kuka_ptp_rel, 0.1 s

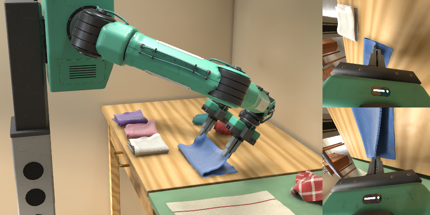R joints 69 29 -97 75 102 -93 -44, 526 -178 208, -58 0 -82, 82 -1 -58, 3. L joints 56 14 -75 68 84 -104 143, 525 50 205, -56 0 -83, 83 -2 -56, 3. Torso joints 750. Base. Camera -103 -1572 846, 26 92 -30, 96 -27 0

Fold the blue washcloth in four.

R: PTP_REL {A1 -0.57, A2 -1.25, A3 0.06, A4 -3.09, A5 0.46, A6 -0.89, A7 -1.82}
R: GRIP(4.7)
L: PTP_REL {A1 0.03, A2 -1.18, A3 -0.18, A4 -2.92, A5 -0.05, A6 -0.18, A7 -1.90}
L: GRIP(3.2)
